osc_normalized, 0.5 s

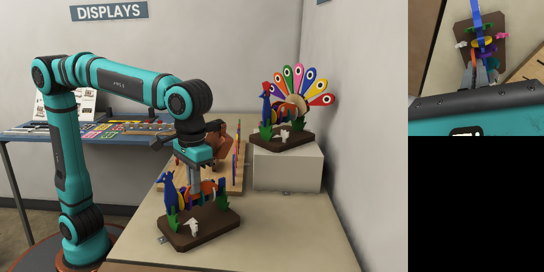R 448 -451 983, 0 0 -100, -33 95 0, 5. Camera 332 -1068 1351, 22 91 -35, 97 -24 -4

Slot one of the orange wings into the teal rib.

[0.000, -0.003, -0.018, 0.001, 0.002, -0.014, 1.00]
